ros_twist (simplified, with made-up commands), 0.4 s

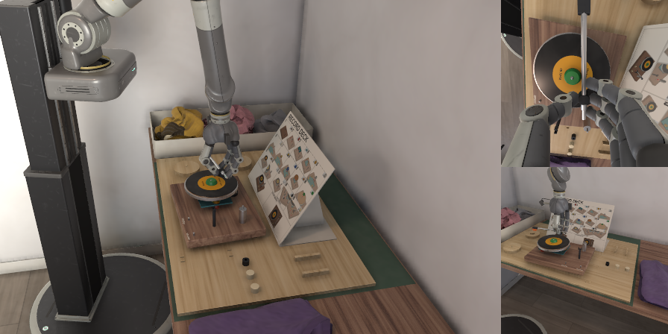R 467 -40 171, 2 2 -100, 90 44 3, 16, tips 0 -22 175, 30 10 178, 0 18 177, -30 13 178. Base. Camera 602 -1379 959, -3 87 -50, 100 5 3

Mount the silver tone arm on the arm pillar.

twist: {linear: {x: 0.079, y: -0.132, z: -0.003}, angular: {x: 0.02, y: 0.00, z: 1.46}}
gripper: {position: 0.001}
thumb: {thumb_x: 0.000, thumb_y: 0.000, thumb_z: 0.000}
index: {index_x: 0.000, index_y: 0.000, index_z: 0.000}
middle: {middle_x: 0.000, middle_y: 0.000, middle_z: 0.000}
ring: {ring_x: 0.000, ring_y: 0.000, ring_z: 0.000}
cmd_vel: {linear: {x: 0.000, y: 0.000}, angular: {z: 0.000}}
